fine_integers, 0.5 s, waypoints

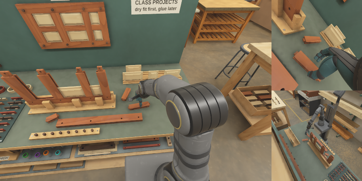R 457 92 897, -16 -2 -99, 98 13 -17, 42, tips 12 12 105, 20 67 106, 6 67 106. Base. Head -5 48. Camera 18 152 1494, 67 -6 -74, -9 -100 0
45665,9228,89743,-19915,-22803,1930,4244,1212,1209,10450,1963,6732,10580,567,6695,10566,0,0,0,-864,8393

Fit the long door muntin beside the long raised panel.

45678,9318,86900,-20022,-22722,1911,4276,1225,1183,10450,1961,6747,10580,563,6701,10562,0,-17,0,-885,8392
